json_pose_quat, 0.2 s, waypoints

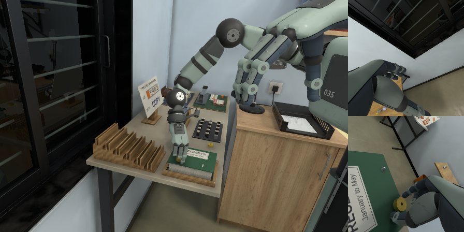R 510 -142 888, 1 0 -100, -3 100 0, 22, tips 12 16 105, 13 63 105, 5 37 62, -8 34 55. L 493 242 1245, 0 0 -100, -100 0 0, 81, tips 13 10 103, 18 -89 104, 3 -89 105, -11 -90 102. Base. Camera 661 472 1315, -17 -90 -40, -99 15 8
{"right": {"position": [0.510, -0.142, 0.888], "rotation": [0.003, -0.014, 1.000, 0.001], "gripper": 0.022, "thumb": [0.012, 0.016, 0.105], "index": [0.013, 0.063, 0.105], "middle": [0.005, 0.037, 0.062], "ring": [-0.008, 0.034, 0.055]}, "left": {"position": [0.493, 0.242, 1.245], "rotation": [0.001, 0.707, -0.707, 0.000], "gripper": 0.081, "thumb": [0.013, 0.010, 0.103], "index": [0.018, -0.089, 0.104], "middle": [0.003, -0.089, 0.105], "ring": [-0.011, -0.090, 0.102]}, "base": [0.000, 0.000, 0.000]}

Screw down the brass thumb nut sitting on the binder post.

{"right": {"position": [0.509, -0.141, 0.887], "rotation": [0.001, -0.270, 0.963, 0.002], "thumb": [0.012, 0.015, 0.105], "middle": [0.005, 0.036, 0.062]}, "left": {"position": [0.492, 0.242, 1.245]}}
